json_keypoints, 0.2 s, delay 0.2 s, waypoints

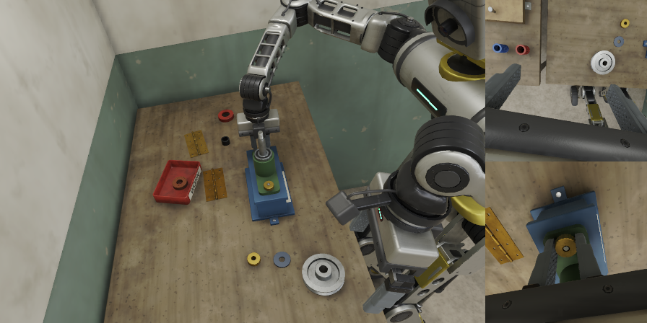R 424 -236 890, 2 4 -100, -99 17 -1, 24. L 387 310 1168, 27 -7 -96, -26 -96 0, 110. Base. Camera 542 541 1648, -5 -70 -71, -97 21 -14
{"right": {"points": [422.0, -240.0, 1010.1, 445.5, -239.5, 890.4, 402.1, -231.9, 890.0]}, "left": {"points": [355.1, 318.6, 1283.1, 369.9, 247.3, 1167.7, 404.3, 372.7, 1167.8]}, "base": [0.0, 0.0, 0.000]}

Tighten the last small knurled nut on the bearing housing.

{"right": {"points": [423.6, -239.9, 1011.1, 433.2, -239.8, 891.0, 415.1, -231.2, 891.3]}, "left": {"points": [355.4, 318.1, 1283.1, 370.7, 247.0, 1167.6, 404.0, 372.7, 1167.8]}}
